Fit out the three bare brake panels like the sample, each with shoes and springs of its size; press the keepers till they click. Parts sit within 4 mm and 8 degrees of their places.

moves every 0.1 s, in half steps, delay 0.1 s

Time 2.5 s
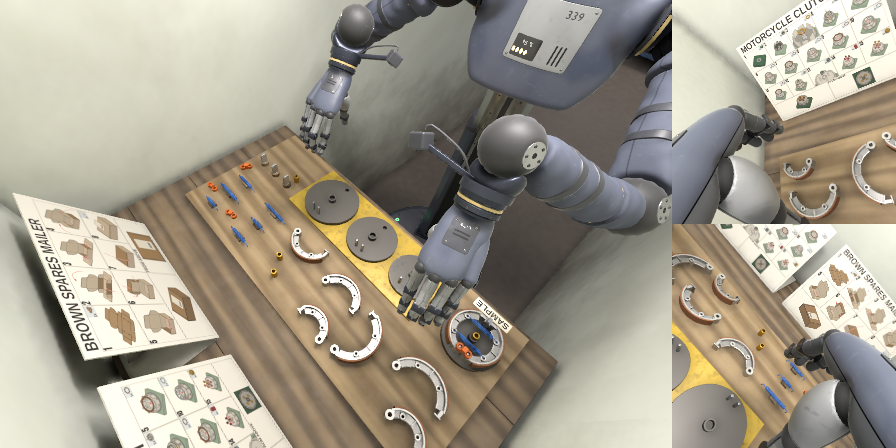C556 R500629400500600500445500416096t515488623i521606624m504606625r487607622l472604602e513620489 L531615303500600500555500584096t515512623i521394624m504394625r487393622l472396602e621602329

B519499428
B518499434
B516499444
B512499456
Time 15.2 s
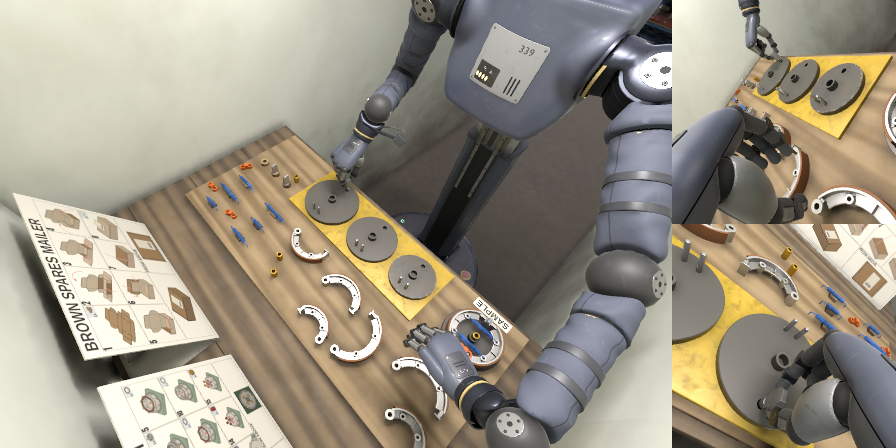C556 R514682409500600500424500434005t515533624i516561625m507545563r490543556l478542551e561651499 L549665284483597517524521405040t515481624i521426626m504426625r488425622l473423609e617616303

R500500500499502503500
R500500500501506504500
R502502499501508504500
R502502499
R500506500
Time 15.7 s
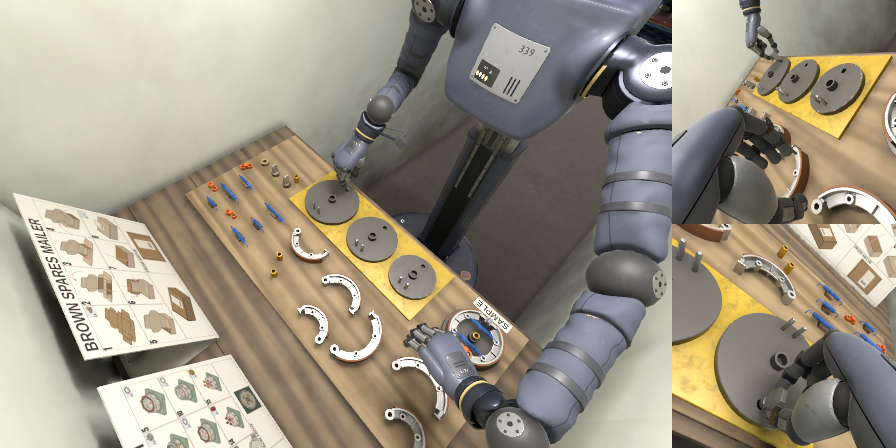C556 R514682409498600500422499437005t515533624i516561625m507545563r490543556l478542551e563652497 L549665284483597517524521405040t515481624i521426626m504426625r488425622l473423609e617616303

R498508501
R498510501
R500510500
R500510500
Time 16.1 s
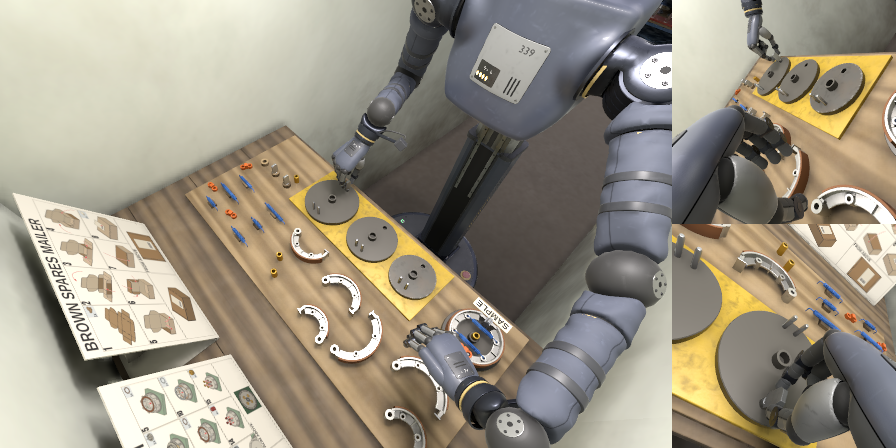C556 R514684409498600500422499438005t515533624i516561625m507545563r490543556l478542551e564652498 L549665284483597517524521405040t515481624i521426626m504426625r488425622l473423609e617616303

R500510500
R501508502t503511497
hold
hold
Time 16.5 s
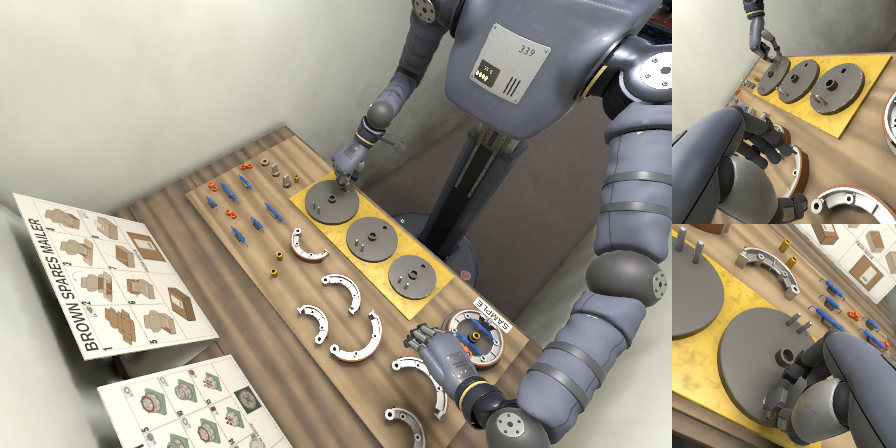C556 R514686409498600500422499438005t515533624i516561625m507545563r490543556l478542551e565652498 L549665284483597517524521405040t515481624i521426626m504426625r488425622l473423609e617616303

hold
Rt500505499i500495499
Rt499500500i500499500
Rt500498500i500501500
